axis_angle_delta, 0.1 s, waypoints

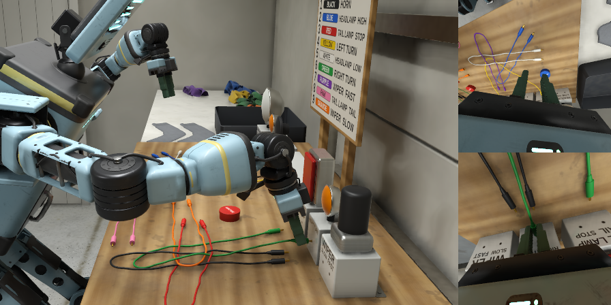R 679 -355 46, 34 0 -94, 1 100 1, 10. L 369 392 217, 22 -14 -97, 51 86 -1, 26. Base. Camera 446 -1268 519, 8 95 -30, 100 -7 3

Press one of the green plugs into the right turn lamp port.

right position: 0.1 0.1 0.0; rotation: 0.47 0.02 0.88 0.8; gripper: 0.0
left position: 0.0 0.0 0.1; rotation: -0.24 -0.12 0.96 0.4
base: 0.1 0.0 0.0
